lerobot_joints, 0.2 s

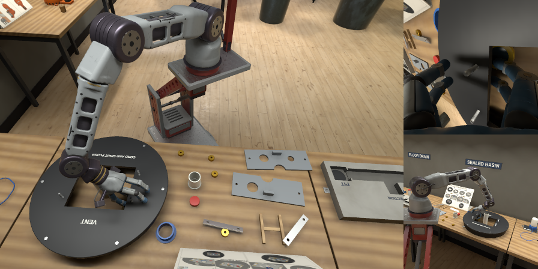R joints 66 72 72 37 62 37, 543 -495 61, 37 48 -80, -49 -63 -60, 75, tips 18 -44 146, 18 47 147, -18 43 146, -18 -43 146. Torso joints 564. Base. Camera 968 -509 836, -55 36 -75, 52 85 3
{"j1.pos": 66.2, "j2.pos": 71.8, "j3.pos": 71.5, "j4.pos": 36.6, "j5.pos": 62.2, "j6.pos": 37.0, "grip.pos": 59, "thumb_x.pos": 18.4, "thumb_y.pos": -43.5, "thumb_z.pos": 146.4, "index_x.pos": 18.4, "index_y.pos": 47.2, "index_z.pos": 146.6, "middle_x.pos": -18.4, "middle_y.pos": 42.9, "middle_z.pos": 146.5, "ring_x.pos": -18.4, "ring_y.pos": -42.9, "ring_z.pos": 146.3, "t1.pos": 563.8, "forward.pos": 0.0, "left.pos": 0.0, "turn_left.pos": 0.0}

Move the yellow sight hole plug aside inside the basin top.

{"j1.pos": 66.5, "j2.pos": 74.0, "j3.pos": 67.3, "j4.pos": 36.6, "j5.pos": 67.0, "j6.pos": 38.9, "grip.pos": 72, "thumb_x.pos": 18.4, "thumb_y.pos": -43.7, "thumb_z.pos": 146.4, "index_x.pos": 18.4, "index_y.pos": 63.5, "index_z.pos": 145.2, "middle_x.pos": -18.4, "middle_y.pos": 43.3, "middle_z.pos": 146.5, "ring_x.pos": -18.4, "ring_y.pos": -43.3, "ring_z.pos": 146.3, "t1.pos": 563.7, "forward.pos": 0.0, "left.pos": 0.0, "turn_left.pos": 0.0}
